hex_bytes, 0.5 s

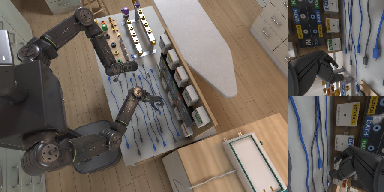R 103 987 349, 41 67 -62, 83 0 55, 12, tips 13 22 104, 13 57 105, 6 37 63, -8 34 55, -18 33 50. L -70 933 631, 4 68 74, -100 0 6, 12, tips 13 -22 105, 13 -57 106, 6 -37 62, -9 -34 55, -18 -33 50. Base. Camera 1046, 0 92 40, 100 0 0

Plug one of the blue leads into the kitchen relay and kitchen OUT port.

8E97FF8D896B80B948D97800800800800800800800800800800800800800800800800800800800800800D84800800800800800800800800800800800800800800800800800800
